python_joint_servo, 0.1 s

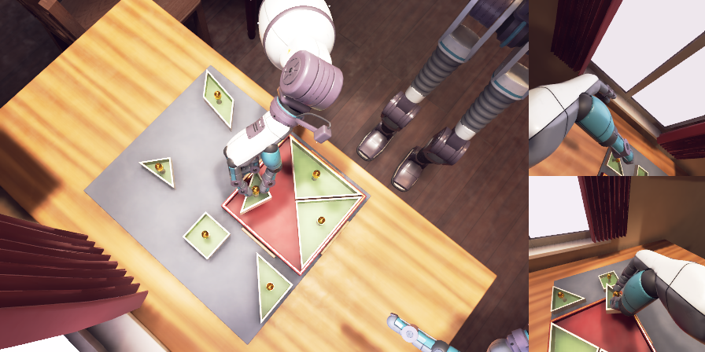R joints 38 43 -26 126 17 -85 92, 672 -232 147, 34 37 -87, 74 -67 1, 3, tips 21 41 153, 24 73 154, 9 55 79. L joints 67 50 -47 114 -138 54 -61, 785 125 315, 37 -83 -42, -82 -50 26, 119, tips 21 14 152, 30 -130 154, 6 -130 154. Torso joints 516. Camera 809 -103 977, -19 -15 -97, -64 77 1
right.servo_j([0.655, 0.748, -0.446, 2.196, 0.289, -1.487, 1.598])
right.gripper.move(0.003)
right.move_thumb(0.021, 0.041, 0.153)
right.move_index(0.024, 0.073, 0.154)
right.move_middle(0.009, 0.055, 0.079)
left.servo_j([1.169, 0.879, -0.814, 1.994, -2.415, 0.945, -1.066])
left.gripper.move(0.119)
left.move_thumb(0.021, 0.014, 0.152)
left.move_index(0.030, -0.130, 0.154)
left.move_middle(0.006, -0.130, 0.154)
torso.move(0.516)

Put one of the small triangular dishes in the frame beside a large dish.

right.servo_j([0.614, 0.720, -0.458, 2.282, 0.162, -1.662, 1.725])
right.gripper.move(0.000)
right.move_thumb(0.022, 0.048, 0.151)
right.move_index(0.025, 0.068, 0.153)
left.servo_j([1.169, 0.879, -0.814, 1.995, -2.416, 0.947, -1.066])
